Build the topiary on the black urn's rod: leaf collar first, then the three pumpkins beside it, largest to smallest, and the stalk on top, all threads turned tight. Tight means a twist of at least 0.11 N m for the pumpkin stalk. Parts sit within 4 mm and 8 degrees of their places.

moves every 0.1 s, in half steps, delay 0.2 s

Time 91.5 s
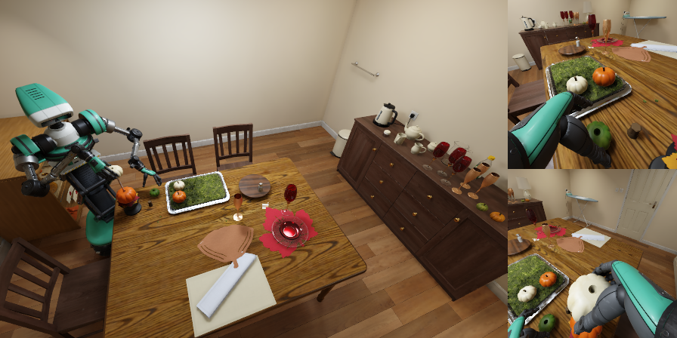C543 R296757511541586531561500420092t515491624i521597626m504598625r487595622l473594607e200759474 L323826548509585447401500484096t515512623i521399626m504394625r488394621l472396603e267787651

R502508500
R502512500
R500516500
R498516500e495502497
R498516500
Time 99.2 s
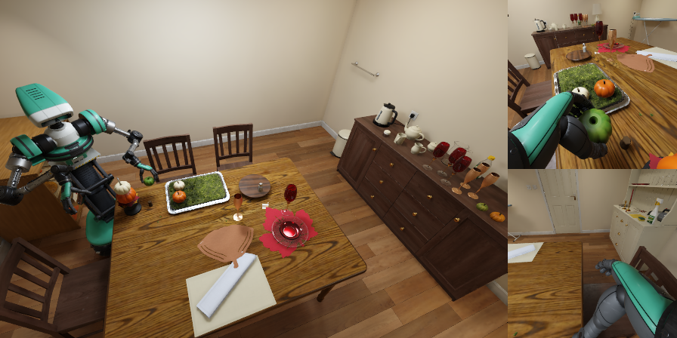C543 R270770459557582497495500400096t515477617i521617618m504617619r487618615l472615595e169763462 L323803544512585448403500477068t515496625i521413625m504412625r487417621l473417610e273785643

L495388483500510500500e531470465
L495390483500510502500e532466462
L492392478500514502500
L490398467500518500500
L486414456500524500500
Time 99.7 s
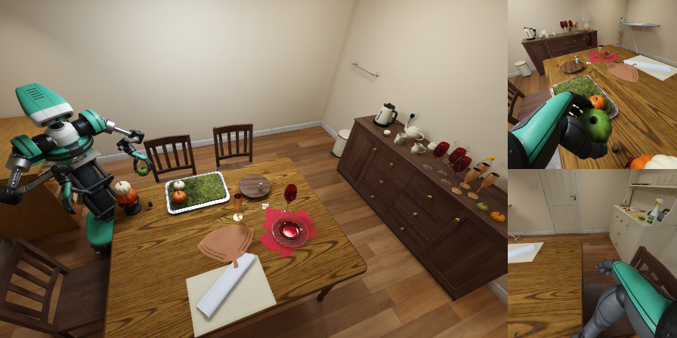C543 R270770459557582497495500400096t515477617i521617618m504617619r487618615l472615595e169763462 L322775539506585448401500488068t515496625i521413625m504412625r487417621l473417610e281776633

L482438445498528500500
L481458443498526500500
L482470449500524500500
L485478460500520500500
L490484469498514500500
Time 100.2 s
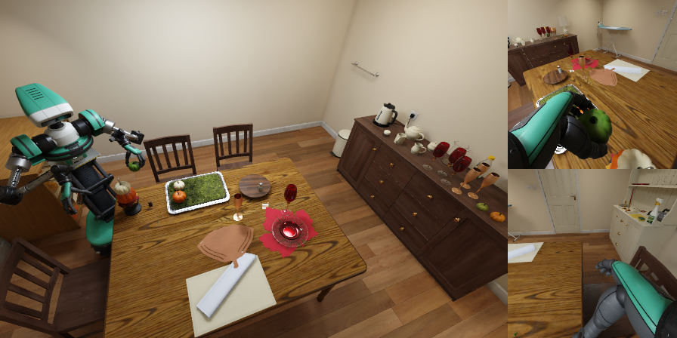C543 R270770459557582497495500400096t515477617i521617618m504617619r487618615l472615595e169763462 L317757527495585448400500510068t515496625i521413625m504412625r487417621l473417610e286770620

L494490480498508500500
L498494491500504500500
Li499509500m501504500
hold
hold
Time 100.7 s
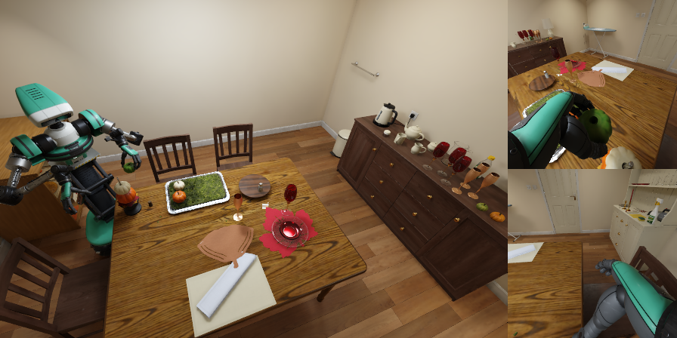C543 R270770459557582497495500400096t515477617i521617618m504617619r487618615l472615595e169763462 L315754521490585448402500519068t515496625i521413625m504412625r487417621l473417610e286768616

L483500493
L464500485
L444500475
L435500469e498498471
L431500468
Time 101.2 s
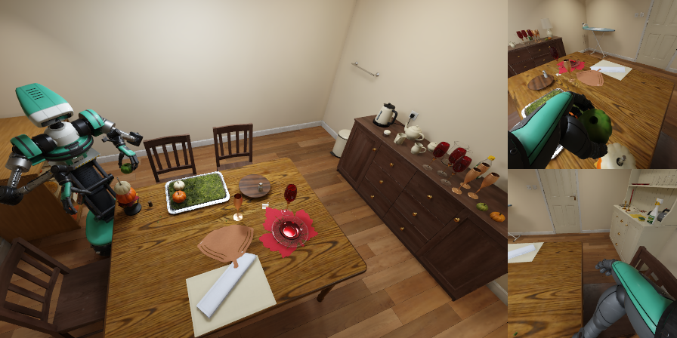C543 R270770459557582497495500400096t515477617i521617618m504617619r487618615l472615595e169763462 L309755518490585448402500519068t515495625i521413625m504411625r487417621l473417610e285769614

L436504471
L453512478502500500500
L474518489
L491514496
L498504500
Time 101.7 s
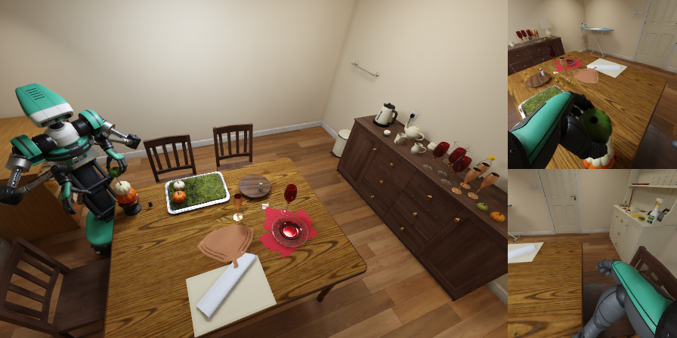C543 R270770459557582497495500400096t515477617i521617618m504617619r487618615l472615595e169763462 L295757512490585449402500519068t515495625i521413625m504411625r487417621l473417610e284770607

hold
hold
L500502500
L500506498500500498500
L500512500
L500514500
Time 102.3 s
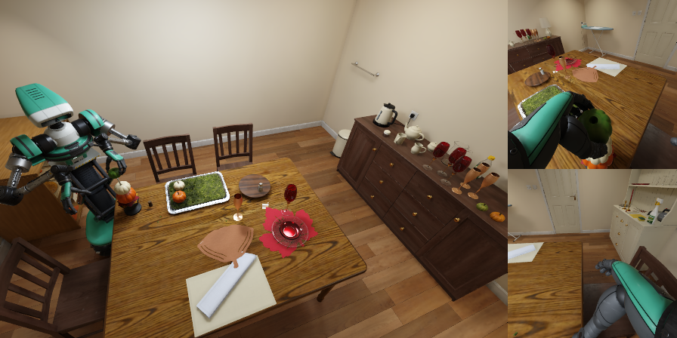C543 R270770459557582497495500400096t515477617i521617618m504617619r487618615l472615595e169763462 L295758511490586449402500519068t515495625i521413625m504411625r487417621l473417610e284771608

L500516500
L500516500
L500520500
L500522502
L500530502
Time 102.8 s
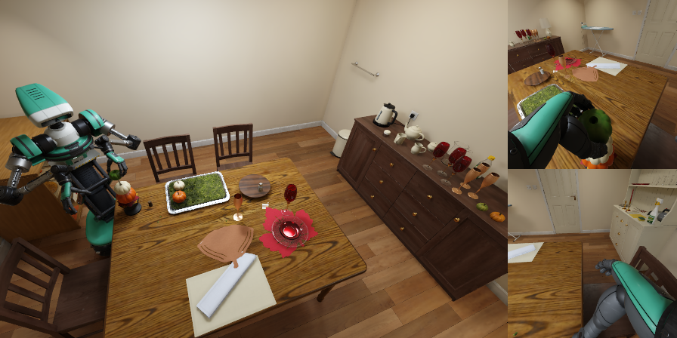C543 R270770459557582497495500400096t515477617i521617618m504617619r487618615l472615595e169763462 L295763511490586449402500519068t515495625i521413625m504411625r487417621l473417610e283773609

L500536500
L500542500
L500544500
L498538502
L500526502t500488500i499507500m500504500e497506514
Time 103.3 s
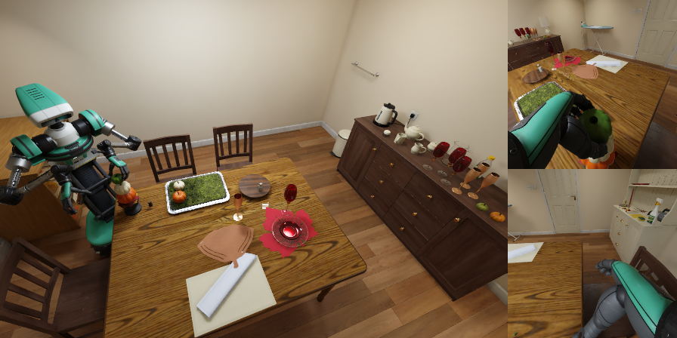C543 R270770459557582497495500400096t515477617i521617618m504617619r487618615l472615595e169763462 L295773511490586449402500519068t515495625i521413625m504411626r487417621l473417610e281778613

L500514500t500496500i500502500m500501500r500501500
Lt500501500i500499500m500499500r500499500
Lt500501500r500498500l500498500
Lt500502500i500498500m500498500r500497500l500499500
Lt500502500i500498500m500497500r500497500l500497500
Lt500505500i500493500m500494500r500493500l500494499
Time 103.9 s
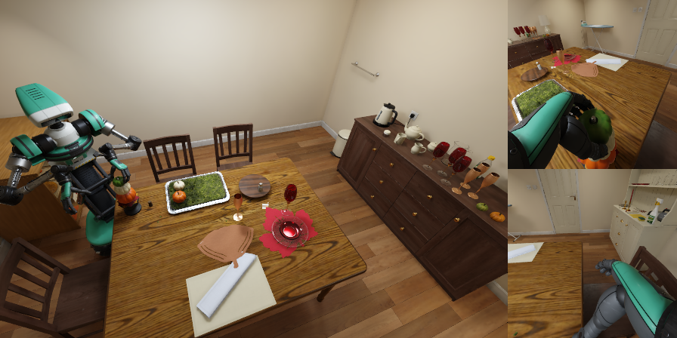C543 R270770459557582497495500400096t515477617i521617618m504617619r487618615l472615595e169763462 L295777511490585449402500519072t515497625i521411625m504410626r487416621l473415610e280779615

Li500493500r500488500l500489497
Lm500496500r500490500l500490497
hold
hold
hold
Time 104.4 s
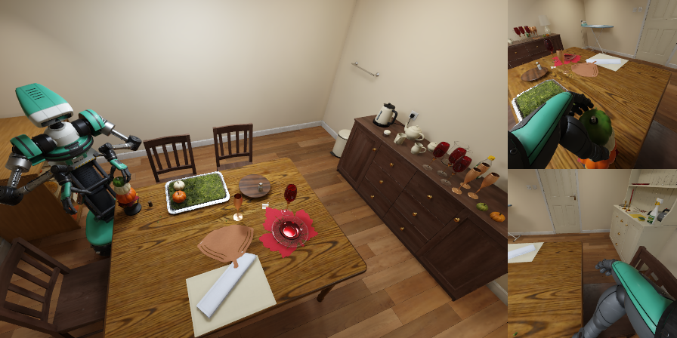C543 R270770459557582497495500400096t515477617i521617618m504617619r487618615l472615595e169763462 L295776511490586449402500519084t515503624i521404625m504404626r487404622l473405607e280779615

L502490513t500504500i500496500m500496500r500496500l499495498
L505480527
L509470547
L516468562500502498500l500498499
L533480572503512496500
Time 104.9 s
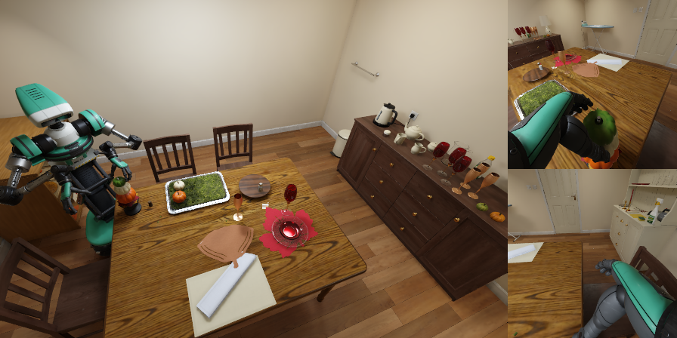C543 R270770459557582497495500400096t515477617i521617618m504617619r487618615l472615595e169763462 L296772518490585449402500519092t515507624i521400625m504400626r487399622l472401605e281778618

L547496571505522493500
L555512550508530489500
L556524527509534487500
L555532513508536489500
L555534511508534489500
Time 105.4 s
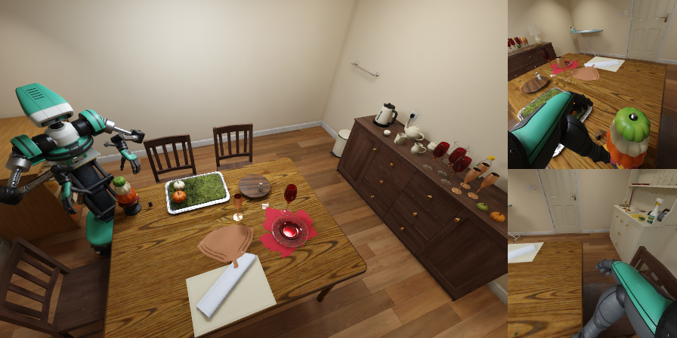C543 R270770459557582497495500400096t515477617i521617618m504617619r487618615l472615595e169763462 L307773531487589456408506539092t515507624i521400625m504400626r487399622l472400605e281776635

L555534511509534487500
L553534511509534487500
L548538505511534488500
L539544500511536486500
L529550489509536487500
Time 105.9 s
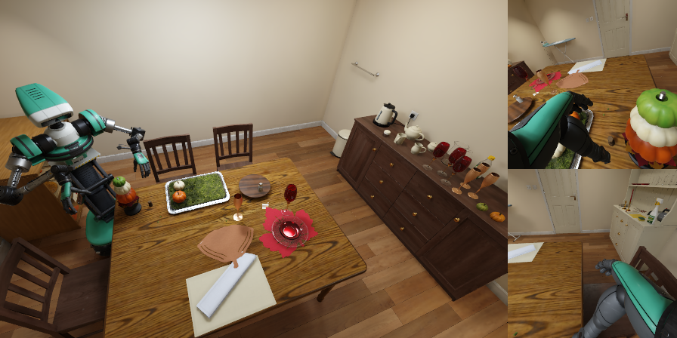C543 R270770459557582497495500400096t515477617i521617618m504617619r487618615l472615595e169763462 L321783534484593468426510566092t515507624i521400625m504400626r487399622l472400605e282773639

L520554482509534487500
L515558478509534487500
L513558478509536487500
L513560478509536487500
L511560478509534487500
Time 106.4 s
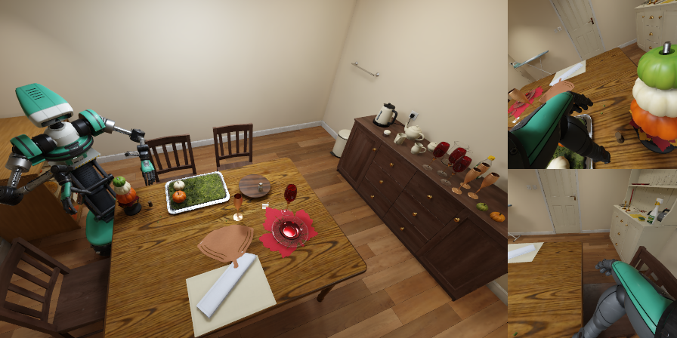C543 R270770459557582497495500400096t515477617i521617618m504617619r487618615l472615595e169763462 L327797530486597481452510587092t515507624i521400625m504400626r487399622l472400605e283775631

L509560477509534487500
L504562480511536486500
L499560484511536486500
L493562484509534487500
L491556486506530489500
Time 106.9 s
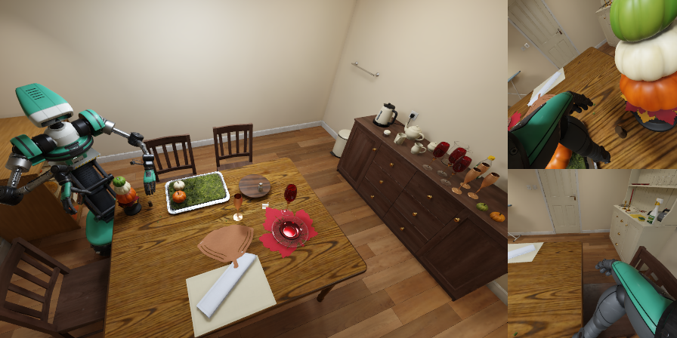C543 R270770459557582497495500400096t515477617i521617618m504617619r487618615l472615595e169763462 L329814525493600493483506598092t515507624i521400625m504400626r487399622l472400605e283775620

L492550490508528489500
L493538493506522491500
L495526495503516495500
L496514499
hold
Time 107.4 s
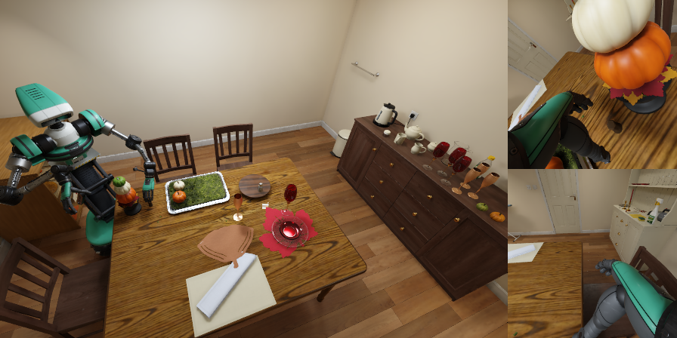C543 R270770459557582497495500400096t515477617i521617618m504617619r487618615l472615595e169763462 L327826522500600499506501600092t515507624i521400625m504400626r487399622l472400605e281777613

hold
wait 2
Lt500501500i499499500m500506499r500501500
Lt500502499i497497499m500529493r500518499l501508503
Lt500504499i495496499m501550472r501548484l503534503
Lt500504499i495496499m502548457r502557459l507558483
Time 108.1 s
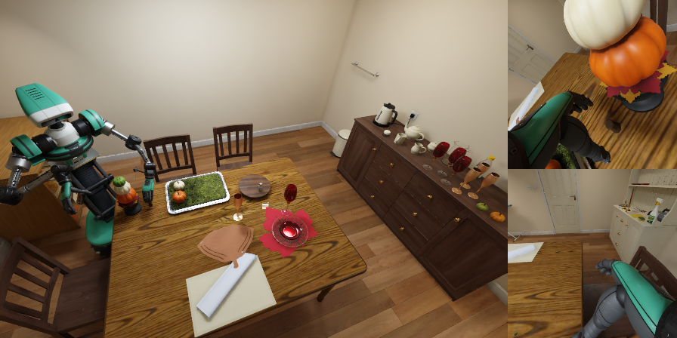C543 R270770459557582497495500400096t515477617i521617618m504617619r487618615l472615595e169763462 L327826522500600499507501600091t515507624i521399625m504403625r487400622l472400605e281777613

Lt500504499m502528460r503540447l506552456
Ll503526453
Lm501503491l500503472
Lm500500495r500500495l500499492
L498502500t500498501i500503501l501499496
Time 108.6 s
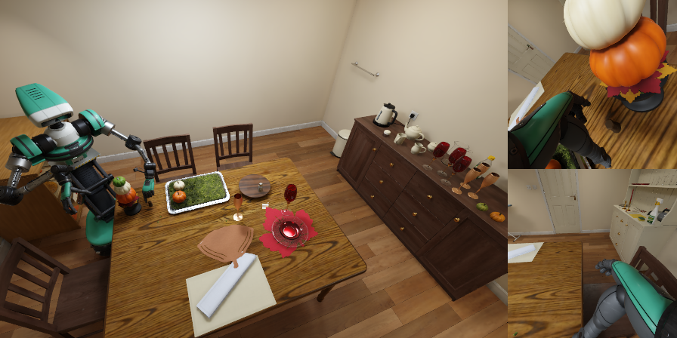C543 R270770459557582497495500400096t515477617i521617618m504617619r487618615l472615595e169763462 L327826522500600499507501600071t515512623i515396624m506456579r490460569l479462566e281777613

L491518496502500500500t500492501i500508501
L485536493t500488501i500512501
L487554493t500486501i500511500
L493562496i500510500
L496558499500502500500i500509500
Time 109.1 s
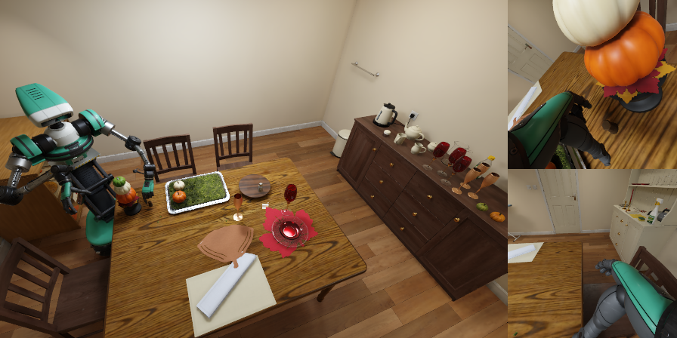C543 R270770459557582497495500400096t515477617i521617618m504617619r487618615l472615595e169763462 L325831521500600500507500600058t515505624i515407626m506456575r490460566l479460560e280779611

L498544500t500498498i500504500
L500524500t500493499i500504499
Lt500498500i500503500m500500499
Lt500493500i500509499m500500497r500500498l500500498
Lt500497500i500501500m500501500r500500501l500501500
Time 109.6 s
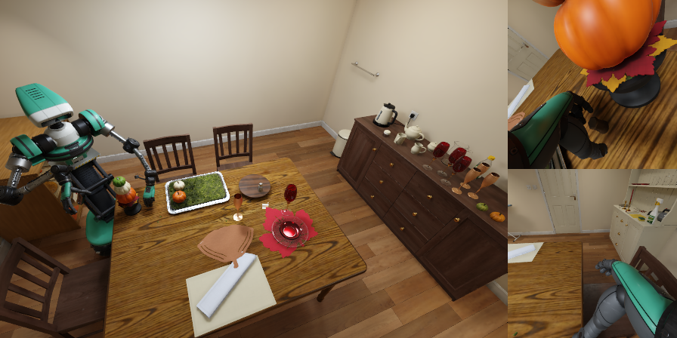C543 R270770459557582497495500400096t515477617i521617618m504617619r487618615l472615595e169763462 L325843521500600500508500600041t515493624i515417625m506456575r490460566l479460560e278781609

Li500502500r500500501
Li500502501m500500502r500500501
Lt500495500i500509500
Lt500489500i500512500
Lt500488500i500513500
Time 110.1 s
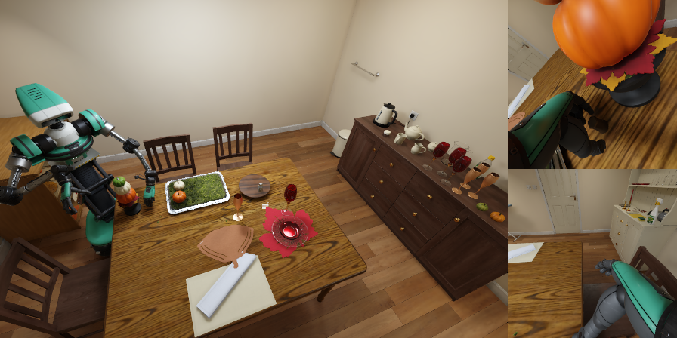C543 R270770459557582497495500400096t515477617i521617618m504617619r487618615l472615595e169763462 L325843521500600500508500600034t515489624i515422626m506457575r490460566l479461559e278781609

Lt500489500i500512500
Lt500490500i500506500
Lt500490500i500504500
Lt500498499i500505499m500500499
Lt500496498i501510497m500500497r500499498l500499498
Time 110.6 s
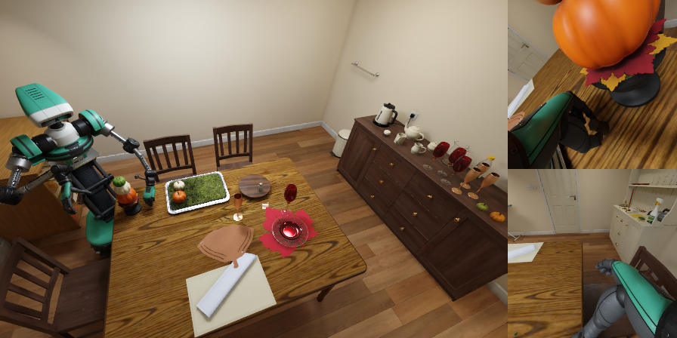C543 R270770459557582497495500400096t515477617i521617618m504617619r487618615l472615595e169763462 L325842521500600500508500600010t515472625i515438626m506456575r490460566l479461559e278781609

Lt501494498i502513496r500500497l501500497
Lt501491498i502510497m500500497l501499497
L500498500t501489498m500500497r500500497l501499497
L500490500m500500497r500500497
L500480500i501509497m500500497l500500498
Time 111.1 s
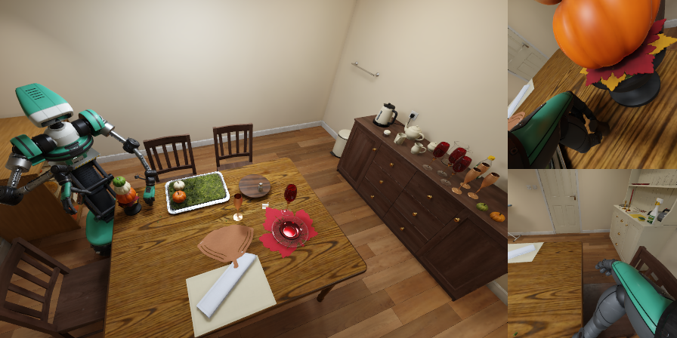C543 R270770459557582497495500400096t515477617i521617618m504617619r487618615l472615595e169763462 L325843521500600500508500600009t515473624i516442625m506456571r490460563l479461557e278781609

L502466500500498500500i501510497m500500497r500500497l500500498e511488515
L502454500m500500497l500500498
L504438501500496500500t502489497m500500497r500499497l500499498
L506426501500494500500
L507412504500490500500m500500497r500499498l500499498
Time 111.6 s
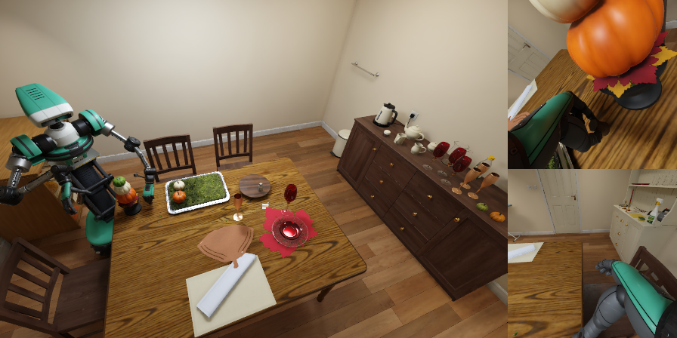C543 R270770459557582497495500400096t515477617i521617618m504617619r487618615l472615595e169763462 L325835521500600500507500600009t515472624i516441625m506456567r490460559l479460553e280778612

L505400507500484500500
L500392512500474500500
L495388515500468500500t501490497i502511496m500499498r499499499l500499499
L493386515500464500500
L491386513500464502500
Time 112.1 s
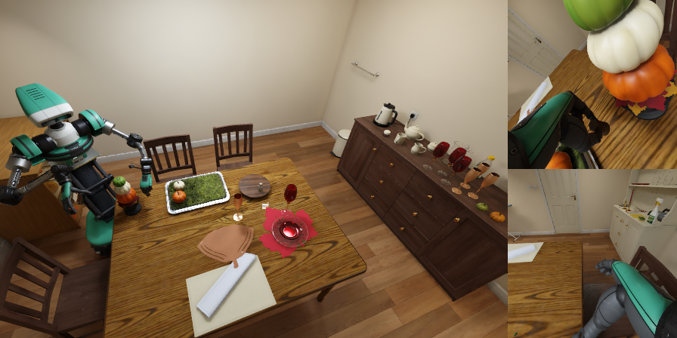C543 R270770459557582497495500400096t515477617i521617618m504617619r487618615l472615595e169763462 L326810523501600500491500600009t516472624i516441625m506456564r490459557l478459551e284773620

L487386505500468502500r500499499e519460508
L484388501500474500500
L480388496500476500500
L479388494500478502500
L468394487500480502500
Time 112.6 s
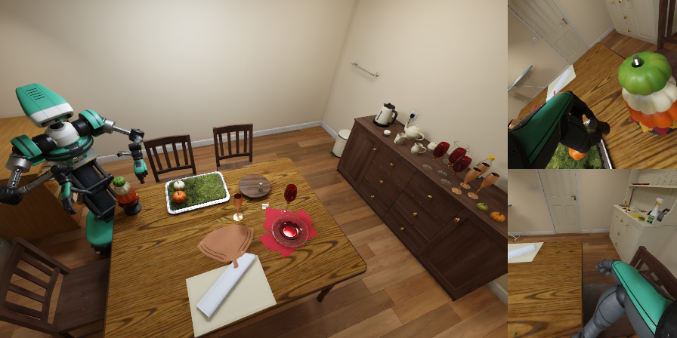C543 R270770459557582497495500400096t515477617i521617618m504617619r487618615l472615595e169763462 L323780525501600500463500593009t515473624i516442625m506455562r490458556l478458551e289763621

L453404480500482500500
L440428472502486500500
L433450468502492500500
L435474469500494500500
L442490472
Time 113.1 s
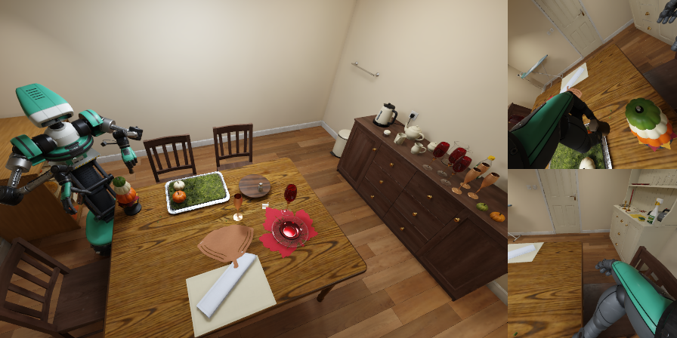C543 R270770459557582497495500400096t515477617i521617618m504617619r487618615l472615595e169763462 L311757521500600500449500586009t515473624i516442625m506455562r490457556l478458550e290754611

L455504479
L470510486
L483510493
hold
hold
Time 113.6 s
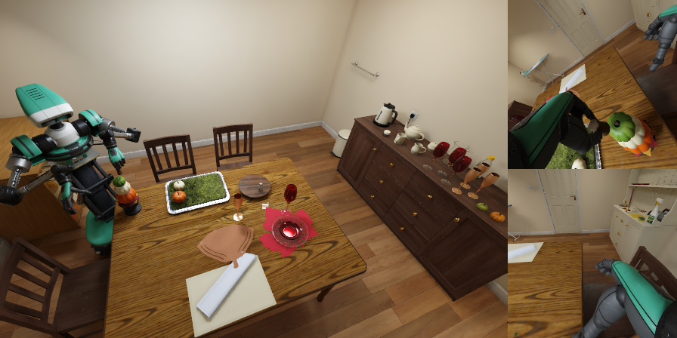C543 R270770459557582497495500400096t515477617i521617618m504617619r487618615l472615595e169763462 L299756515500600500447500585009t515473624i516442625m506455562r490457556l478458550e289755607

hold
L500500500
L497502495
L495504493
L493504493
L493504493
L493504493
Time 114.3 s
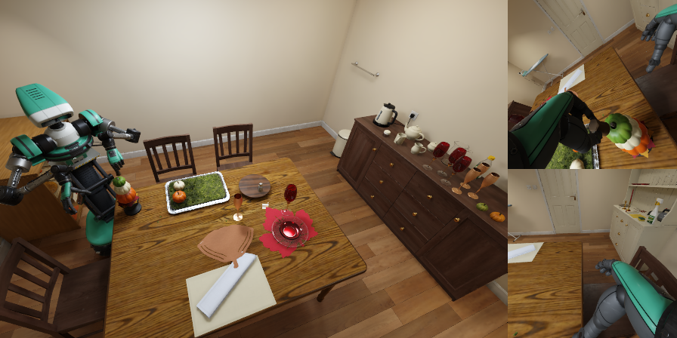C543 R270770459557582497495500400096t515477617i521617618m504617619r487618615l472615595e169763462 L298757514500600500447500585009t515473624i516442625m506455562r490457556l478458550e289755606

L493504493
L493504493
L493504493
L495506495
L497508495
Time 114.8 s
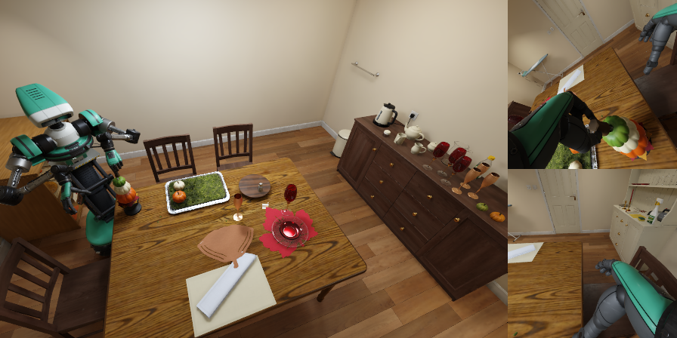C543 R270770459557582497495500400096t515477617i521617618m504617619r487618615l472615595e169763462 L297758512500600500447500585009t515473624i516442625m506455562r490457556l478458550e289755604

L496510497
L498510500
L500510500
L500510500
L500510500
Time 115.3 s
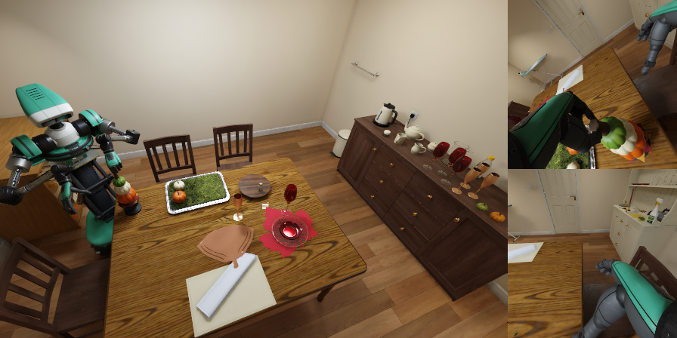C543 R270770459557582497495500400096t515477617i521617618m504617619r487618615l472615595e169763462 L296761511500600500447500585009t515473624i516442625m506455562r490457556l478458550e288757604

L500510502
L500510502
hold
L500498500
hold
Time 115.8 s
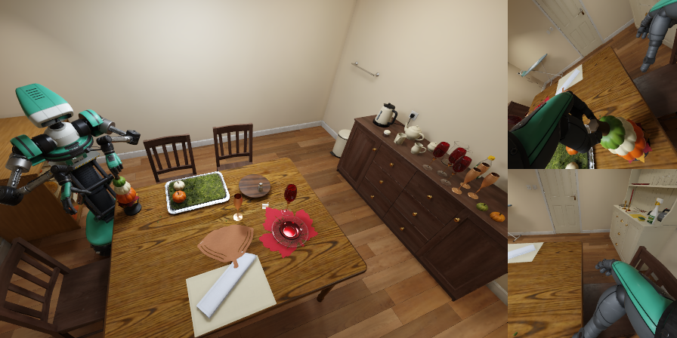C543 R270770459557582497495500400096t515477617i521617618m504617619r487618615l472615595e169763462 L296763511501600500447500585009t516472624i516442625m506455562r490457556l478458550e288758605

L500500500
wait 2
Lt501492498i501507497m500500501r500500501
Lt500502500i500498500m500500502l500500501
Lt500505500i500495500m500500503r500501502l500501502
Lr500501502
Lt501503500i499497500m500501502r500501503l501501502
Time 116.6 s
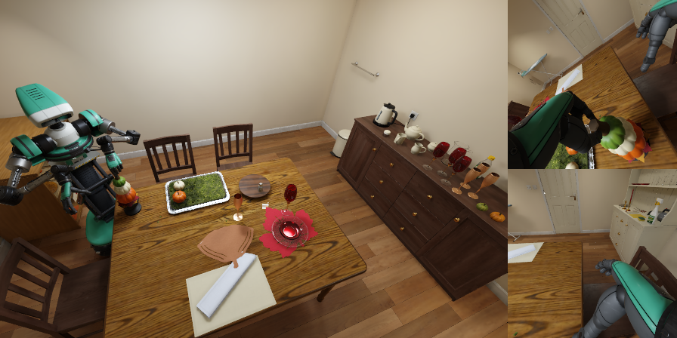C543 R270770459557582497495500400096t515477617i521617618m504617619r487618615l472615595e169763462 L296763511500600500447500585011t515474624i516440625m507455564r490458557l478458551e288758605

Lm500501502l501500502
hold
Lt501497500i500503500m500500502r500500501
Lt501492499i501509499r500500501l500500501
Lt501487498i502513498
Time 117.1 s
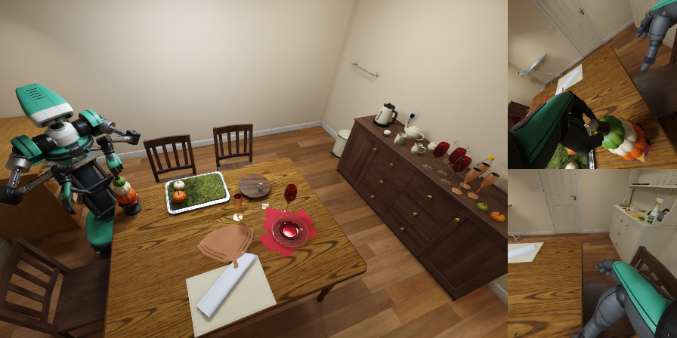C543 R270770459557582497495500400096t515477617i521617618m504617619r487618615l472615595e169763462 L296763511500600500447500585016t516477624i515437625m507456567r490459560l478459554e288758605

Lt498488498i502512497r500500501
Li502511497m500500501
Lt497490498
Lt497489497i503511496
Lt496488497i504511496
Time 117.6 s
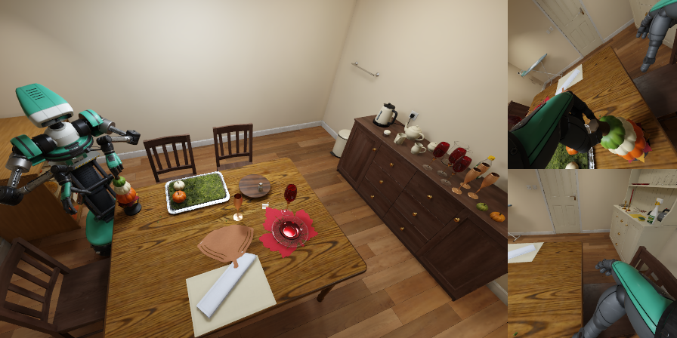C543 R270770459557582497495500400096t515477617i521617618m504617619r487618615l472615595e169763462 L296763511500600500447500585009t515472624i516441625m507456568r490459561l478459555e288758605

Lt496487498i504512496
Lt497487498i504512496l501500501
Lt498486498i502513496r500500501
Li501513496
Lt496497500i502504500
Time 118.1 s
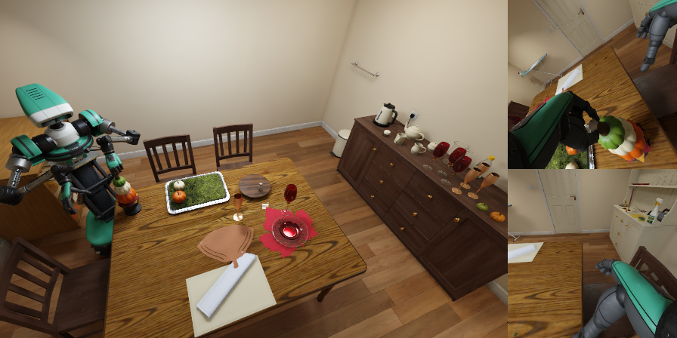C543 R270770459557582497495500400096t515477617i521617618m504617619r487618615l472615595e169763462 L296763511500600500447500585005t507469624i525443625m507456569r490459561l479459555e288758605

Lt495500500i503501500
Lt495502500i503499500
Lt498503500i501498499
Lt504507500i496495499
Lt511508500i489493500
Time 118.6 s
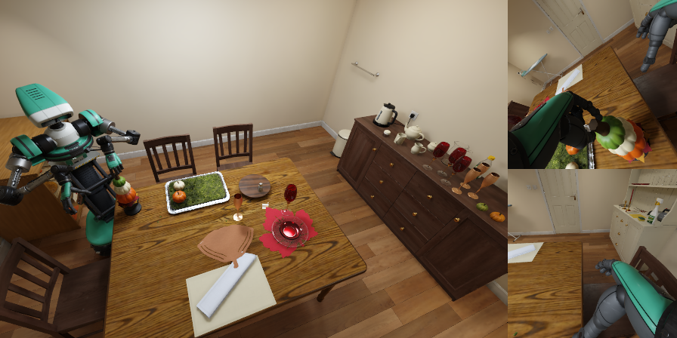C543 R270770459557582497495500400096t515477617i521617618m504617619r487618615l472615595e169763462 L296763511500600500447500585004t501469624i530444625m507456569r490459562l479459556e288758605

Lt514507500i486494500
Lt512502500i490498500
Lt506495499i495505499
Lt502489498i500511498
Lt501487497i502513497
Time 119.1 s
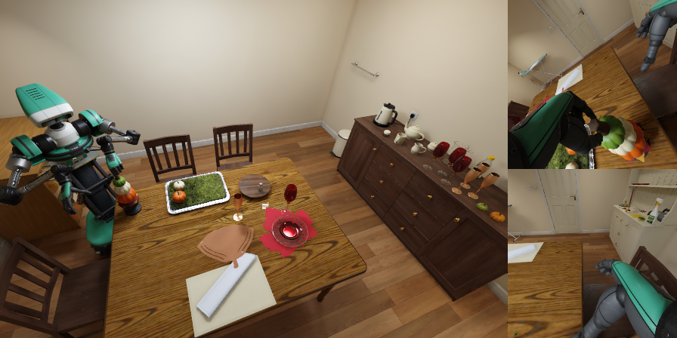C543 R270770459557582497495500400096t515477617i521617618m504617619r487618615l472615595e169763462 L296763511500600500447500585013t516475624i516438625m507456569r490459562l479459556e288758605

Lt498489498
hold
Lt497489498i503511497
Lt496489497
Lt496488497i504512496
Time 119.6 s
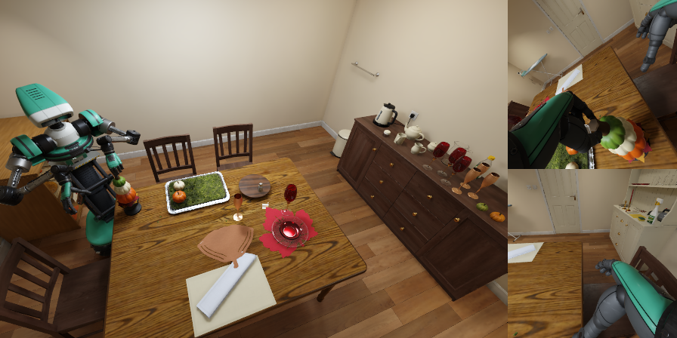C543 R270770459557582497495500400096t515477617i521617618m504617619r487618615l472615595e169763462 L296763511500600500447500585009t515472624i517441625m507456569r490459562l479459556e288758605

Lt497487498i504513496
Lt497486498
Lt499486498i501513496
Li499513496
Lt496499500i503502500
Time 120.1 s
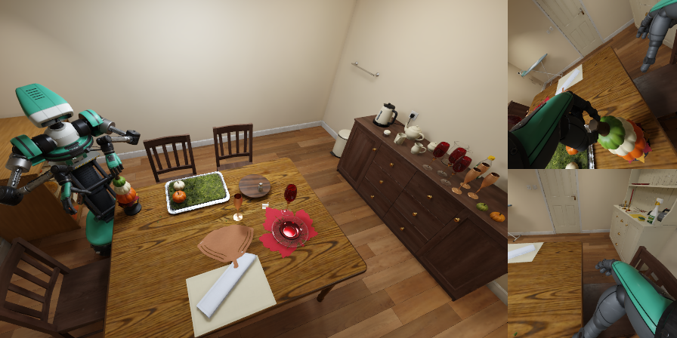C543 R270770459557582497495500400096t515477617i521617618m504617619r487618615l472615595e169763462 L296763511500600500447500585004t506468624i526444626m507456569r490459562l479459556e288758605

Lt495502500i504499499
Lt496503500
Lt501506500i498495499
Lt508508500i491493500
Lt514508500i486493500
